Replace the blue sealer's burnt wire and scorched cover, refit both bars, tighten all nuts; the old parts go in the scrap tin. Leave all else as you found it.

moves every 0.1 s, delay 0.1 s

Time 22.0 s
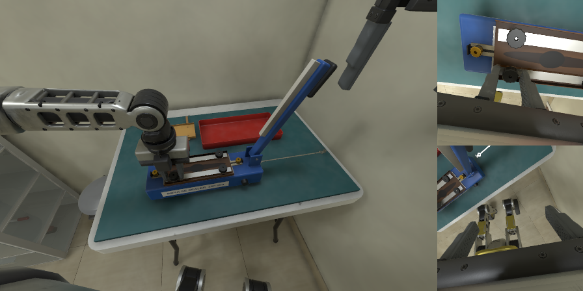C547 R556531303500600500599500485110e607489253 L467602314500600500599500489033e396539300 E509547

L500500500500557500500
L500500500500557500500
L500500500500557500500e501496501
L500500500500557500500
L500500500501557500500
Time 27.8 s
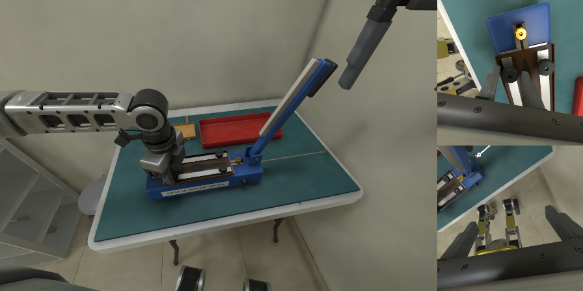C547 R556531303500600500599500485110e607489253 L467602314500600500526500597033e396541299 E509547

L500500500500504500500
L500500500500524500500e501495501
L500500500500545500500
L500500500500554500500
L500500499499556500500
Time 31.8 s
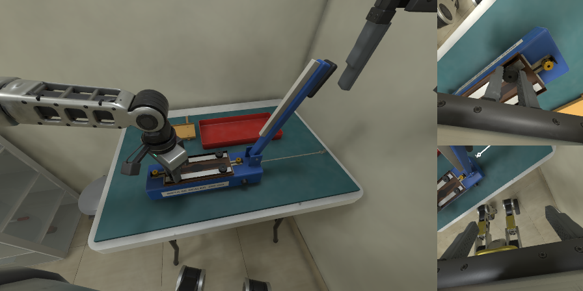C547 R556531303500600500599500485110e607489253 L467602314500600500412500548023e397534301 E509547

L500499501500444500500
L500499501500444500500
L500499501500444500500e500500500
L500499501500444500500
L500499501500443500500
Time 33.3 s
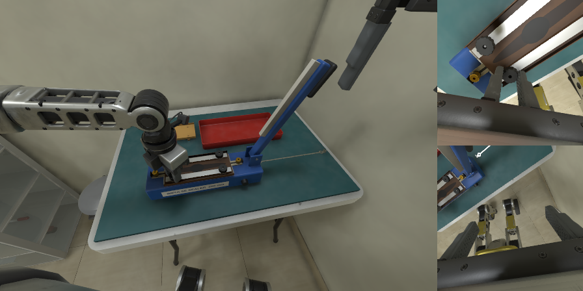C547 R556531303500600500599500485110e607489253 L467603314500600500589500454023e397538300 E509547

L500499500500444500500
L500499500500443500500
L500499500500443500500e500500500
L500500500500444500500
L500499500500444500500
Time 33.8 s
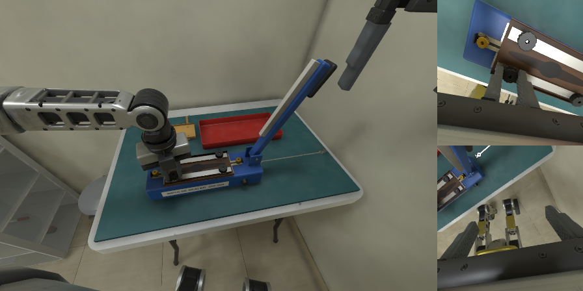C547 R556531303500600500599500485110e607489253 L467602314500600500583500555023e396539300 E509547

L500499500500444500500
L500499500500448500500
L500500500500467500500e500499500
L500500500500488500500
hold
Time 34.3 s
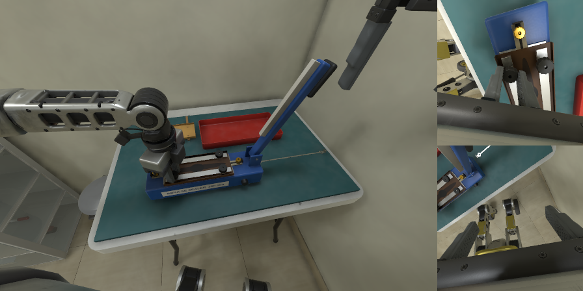C547 R556531303500600500599500485110e607489253 L467602314500600500526500596023e396540300 E509547

hold
L500494500
L499488499500502500500
L492484498500514500500
L483483497500528500500
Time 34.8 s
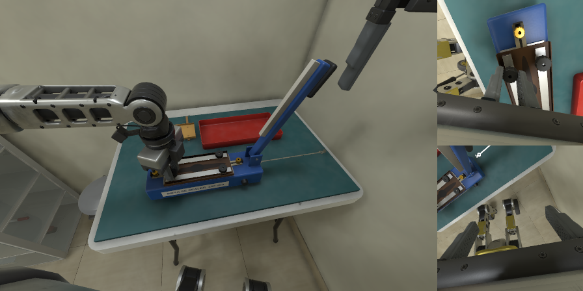C547 R556531303500600500599500485110e607489253 L465597314500600500535500594023e395538299 E509547

L475489495500541500500
L470498494500551500500
L468503493500555500500
L469505493500556500500
L470508494500556501500
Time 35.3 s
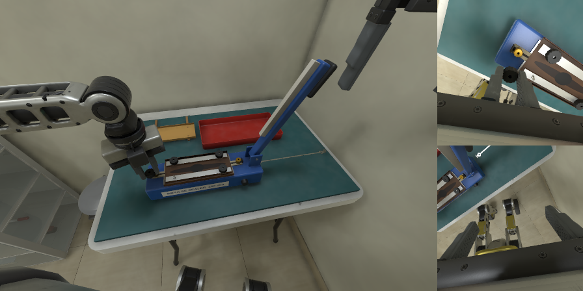C547 R556531303500600500599500485110e607489253 L450596311501600500596499529023e382537284 E509547

L472513494500556501500
L474519495500556501500
L477524495500556500500
L480531496500552500500
L484536497500544500500e496503491
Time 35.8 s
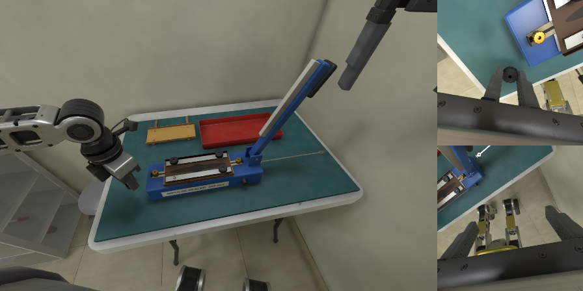C547 R556531303500600500599500485110e607489253 L436607308500600500575500433023e375538272 E509547

L490535498500529501500e500503500
L496531500500513501500
L499524500500504500500
L499516499
L500508499
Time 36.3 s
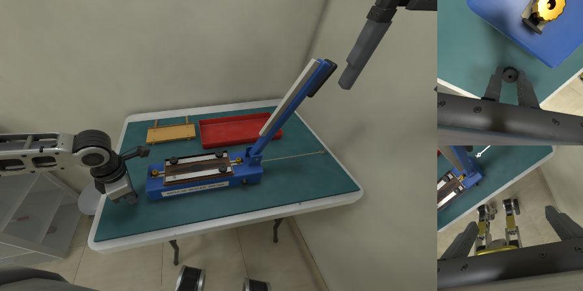C547 R556531303500600500599500485110e607489253 L433622307500600500554500416023e376540273 E509547

hold
hold
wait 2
L500500501500500500514
hold
L500500500
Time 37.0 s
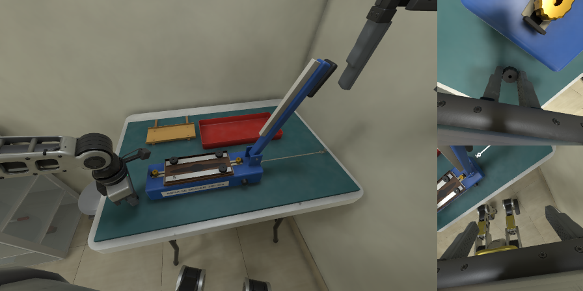C547 R556531303500600500599500485110e607489253 L434623307500600500554500416037e376541273 E509547

hold
L500496500
L500490500
L501479501500503500500
L503466502500507500500
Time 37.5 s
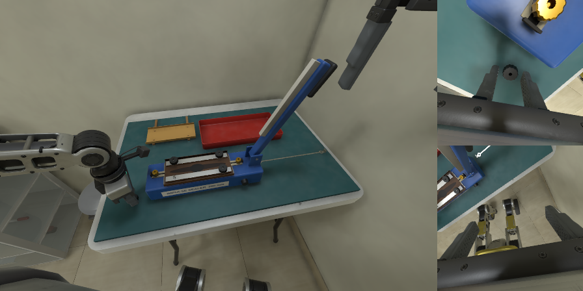C547 R556531303500600500599500485110e607489253 L434618307500600500552500415037e376539272 E509547

L507460505500520500500
L513463509500539500500
L518470513500551500500
L520476515500555500500e512494524
L520482515500556500500e514492525
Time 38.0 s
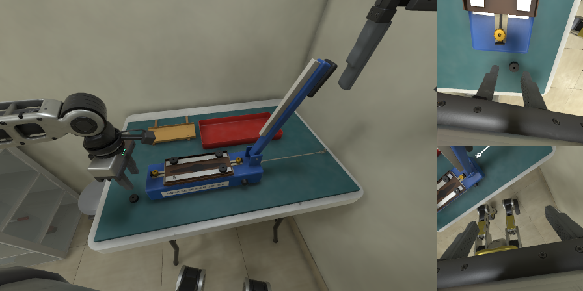C547 R556531303500600500599500485110e607489253 L441600313500600500483500401037e378536278 E509547

L521488515500556500500
L522493515500556500500
L523497515500556500500
L523500515500555500500
L524502515500555500500
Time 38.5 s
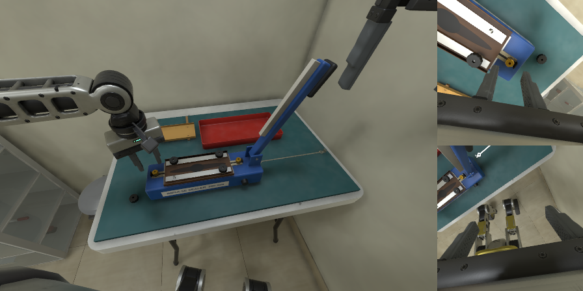C547 R556531303500600500599500485110e607489253 L453596321500600500406500466037e388535292 E509547

L522501514500553500500e519499520
L520500513501549500500e518498517
L517500511501540499500e515499513
L512500507500528499500e511499509
L507500504500517500500
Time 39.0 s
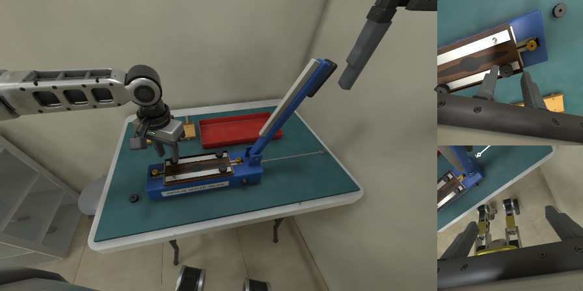C547 R556531303500600500599500485110e607489253 L463596327500600500410500544037e396535300 E509547

L503500502500509500500
L501500501
hold
hold
L500507500500500500496
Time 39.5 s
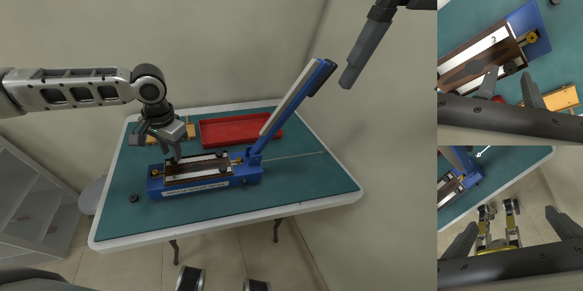C547 R556531303500600500599500485110e607489253 L464596328500600500414500551037e397534301 E509547

L500514500
L500515500
L500512500
hold
L500502500
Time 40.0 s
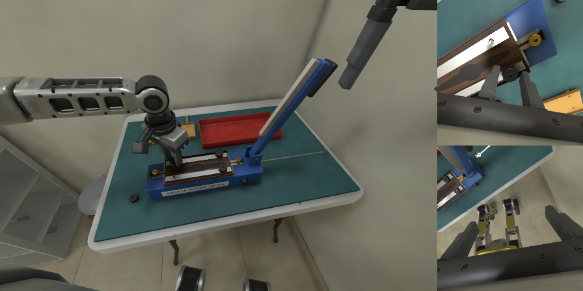C547 R556531303500600500599500485110e607489253 L464603328500600500414500551033e398537301 E509547

hold
hold
L500500500500500500467
hold
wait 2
L500500500500488500500
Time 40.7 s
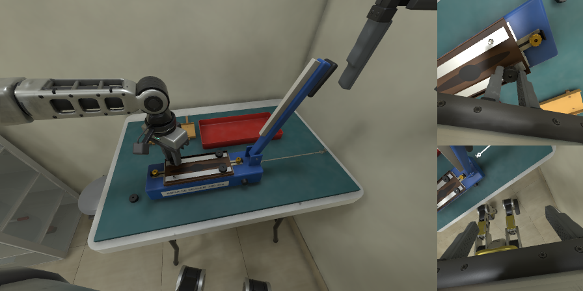C547 R556531303500600500599500485110e607489253 L464603328500600500414500551024e398537301 E509547

L500500500500465500500
L500500500500448500500
L500500500500443500500e500500500
L500500500500442500500
L500500500500442500500
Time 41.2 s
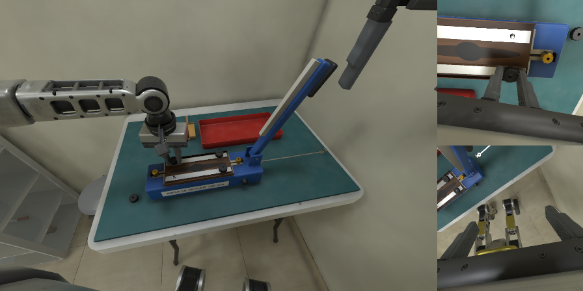C547 R556531303500600500599500485110e607489253 L464603328500600500403500477024e398538301 E509547

L500500500500443500500
L500500500500443500500e500501500
L500500500500442500500
L500500500500442500500
L500500500500443500500e500500500
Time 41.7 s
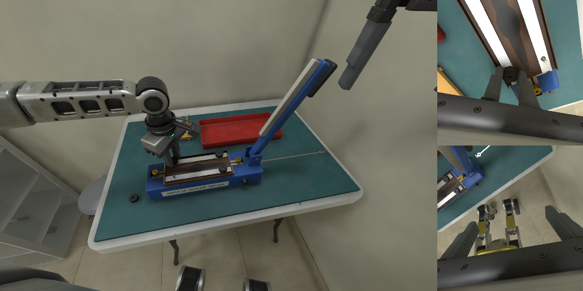C547 R556531303500600500599500485110e607489253 L464603328500600500475500403024e397540301 E509547

L500500500500443500500
L500500500500442500500
L500500500500442500500
L500500500500443500500e500501500
L500500500500443500500
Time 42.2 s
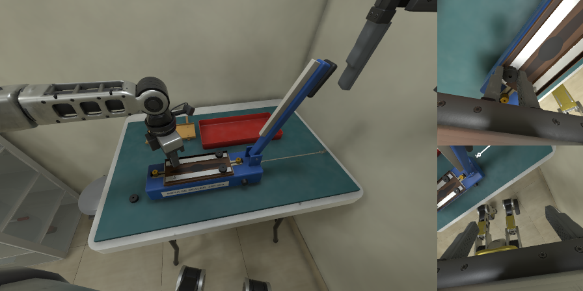C547 R556531303500600500599500485110e607489253 L464603328500600500573500432024e397541301 E509547

L500500500500442500500
L500500500500442500500
L500500500500443500500e500501500
L500500500500443500500
L500500500500442500500
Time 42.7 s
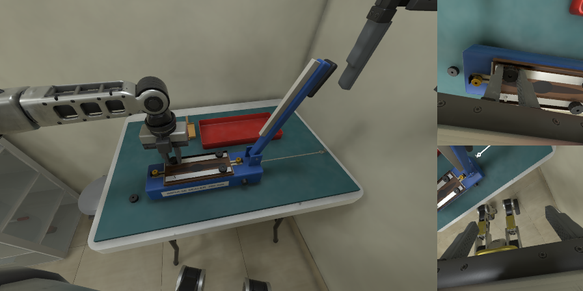C547 R556531303500600500599500485110e607489253 L464603328500600500595500532024e397542300 E509547

L500500500500442500500
L500500500500443500500e501502500
L500500500500443500500
L500500500500455500500
L500500500500478500500
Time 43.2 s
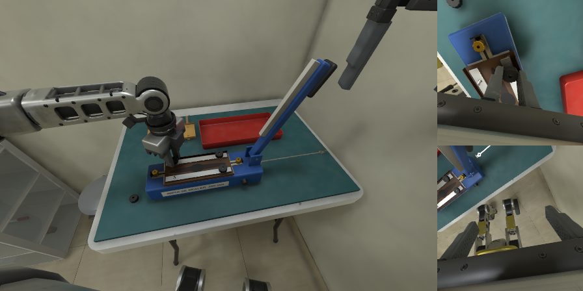C547 R556531303500600500599500485110e607489253 L464603328500600500519500598024e397544300 E509547

hold
hold
L500500500500500500510
L500500500500500500509
hold
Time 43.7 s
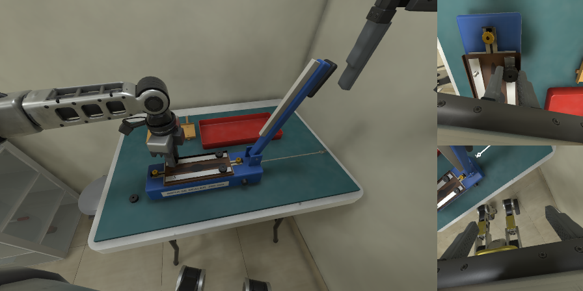C547 R556531303500600500599500485110e607489253 L464603328500600500508500600034e397544300 E509547

hold
L500500500500504500500
L500500500500524500500e498495500
L500500500500545500500
L500500500500555500500
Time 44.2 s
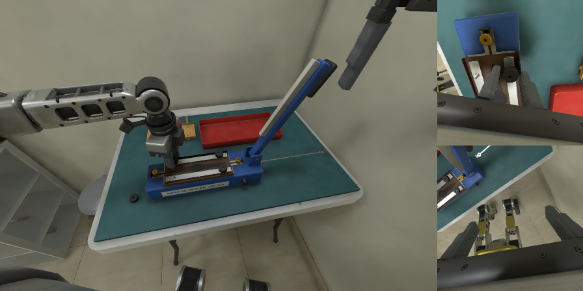C547 R556531303500600500599500485110e607489253 L464603328500600500532500595033e397543300 E509547

L500500500500557500500
L500500500500557500500
L500500500500557500500e501496501
L500500500500557500500
L500500500500557500500
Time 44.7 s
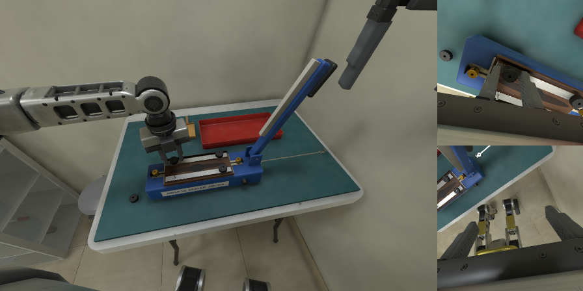C547 R556531303500600500599500485110e607489253 L464603328500600500598500518033e397542300 E509547

L500500500500557500500e501497501
L500500500500557500500
L500500500500557500500
L499500500500557500500e501495501
L499500500500557501500
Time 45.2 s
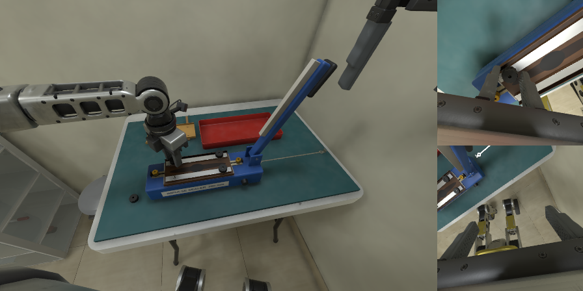C547 R556531303500600500599500485110e607489253 L464603328500600500563500422033e397540301 E509547

L500499500500557500500
L501500500500557500500
L500500500500557500500
L500500500500557500500e501495501
L500500500500557500500
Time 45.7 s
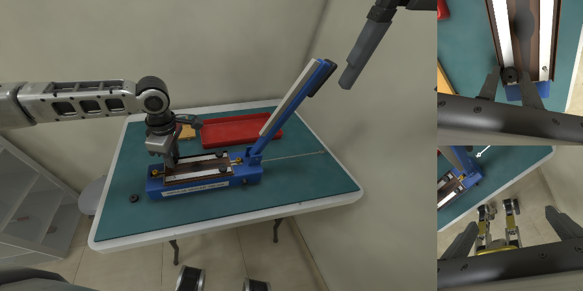C547 R556531303500600500599500485110e607489253 L464603328500600500462500408033e398539301 E509547

L500500500500557500500
L500500500500557500500
L500500500500557500500
L500500500500553500500e499496500
L500500500500533500500
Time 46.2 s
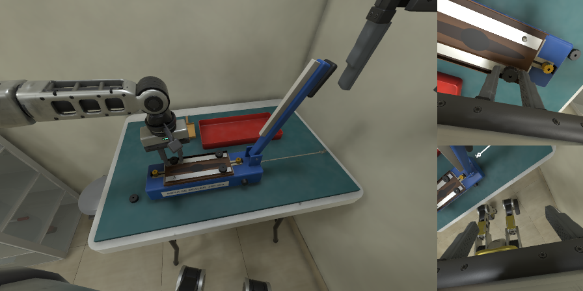C547 R556531303500600500599500485110e607489253 L464603328500600500401500488033e398538301 E509547

L500500500500512500500
hold
hold
L500500500500499500467
hold
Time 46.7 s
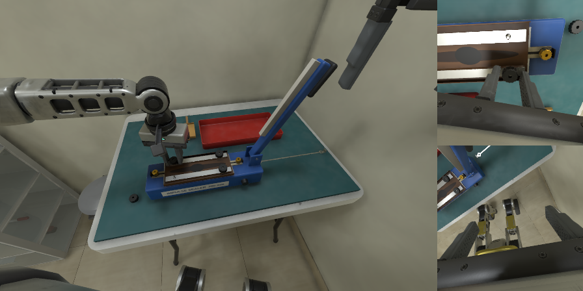C547 R556531303500600500599500485110e607489253 L464603328500600500400500508032e398537301 E509547

hold
hold
L500500500500496500500
L500500500500476500500
L500500500501455500500
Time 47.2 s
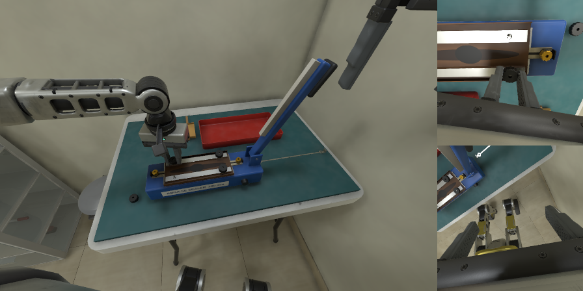C547 R556531303500600500599500485110e607489253 L464603328500600500400500493024e398538301 E509547

L500500500501445500500
L500500500500443500500e500500500
L500500500500443500500
L500500500500443500500
L500500500500443500500
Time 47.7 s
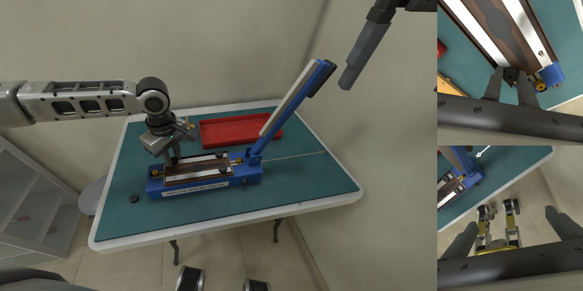C547 R556531303500600500599500485110e607489253 L464603328499600500457500410024e398539301 E509547

L500500500500443500500e500501500
L500500500500443500500
L500500500500443500500
L500500500500443500500
L500500500500443500500e500500500
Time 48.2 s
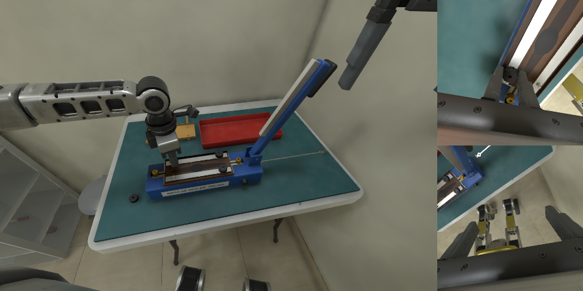C547 R556531303500600500599500485110e607489253 L464603328500600500559500419024e398541301 E509547

L500500500500443500500
L500500500500443500500
L500500500500443500500
L500500500500443500500e501502500
L500500500500443500500
